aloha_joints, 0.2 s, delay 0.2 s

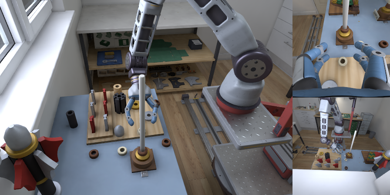R joints 21 40 125 60 59 -74, 708 39 94, 1 79 -61, 100 -2 -1, 69, tips 18 -42 147, 18 42 147, -18 43 147, -18 -42 147. Torso joints 364. Base. Camera 790 617 686, -13 -77 -63, -99 16 1
[0.373, 0.704, 2.186, 1.052, 1.021, -1.284, 0.55, 0.018, -0.042, 0.147, 0.018, 0.042, 0.147, -0.018, 0.043, 0.147, -0.018, -0.042, 0.147, 0.364, 0.000, 0.000, 0.000]

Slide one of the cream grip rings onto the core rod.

[0.379, 0.718, 2.175, 1.038, 1.023, -1.281, 0.55, 0.018, -0.043, 0.147, 0.018, 0.043, 0.147, -0.018, 0.043, 0.147, -0.018, -0.043, 0.147, 0.364, 0.000, 0.000, 0.000]
